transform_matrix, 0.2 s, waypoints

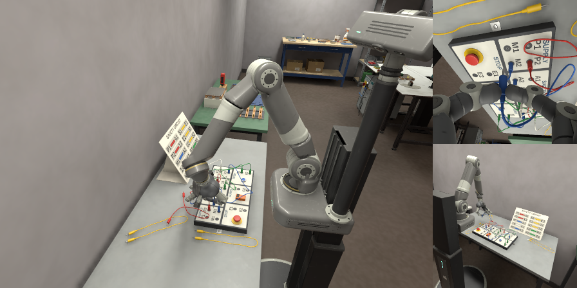R 411 29 1031, -20 -35 -92, 94 -33 -9, 4, tips 0 -17 159, 30 116 164, 0 10 161, -30 124 158. Base. Camera 303 886 1844, 10 -85 -51, -99 -13 2
matrix: 0.269 0.941 -0.203 0.411 0.880 -0.326 -0.346 0.029 -0.392 -0.086 -0.916 1.031; gripper: 0.004; thumb: 0.000 -0.017 0.159; index: 0.030 0.116 0.164; middle: 0.000 0.010 0.161; ring: -0.030 0.124 0.158
base: 0.000 0.000 0.000

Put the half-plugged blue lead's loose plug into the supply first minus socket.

matrix: 0.284 0.931 -0.228 0.402 0.796 -0.362 -0.485 0.012 -0.534 -0.044 -0.844 1.007; gripper: 0.000; thumb: 0.000 -0.005 0.151; index: 0.030 0.119 0.162; middle: 0.000 -0.008 0.148; ring: -0.030 0.126 0.155
